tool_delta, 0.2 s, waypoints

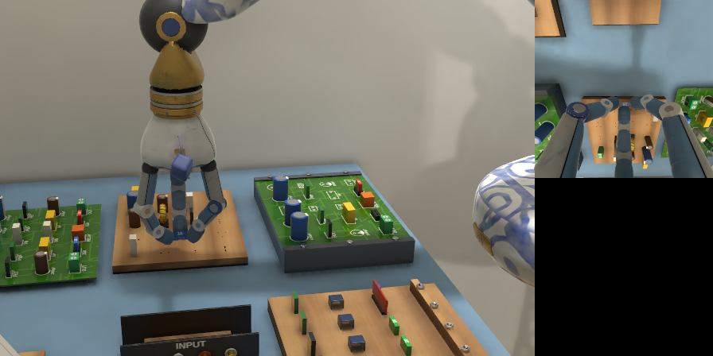R -103 392 793, -1 100 0, -93 -1 36, 10, tips 0 -16 146, 15 10 146, -3 2 145. Base. Camera 455, 0 38 93, 100 -1 0

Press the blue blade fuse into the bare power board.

R500500504500500499490t500506497i494492496m501500500 B500500500
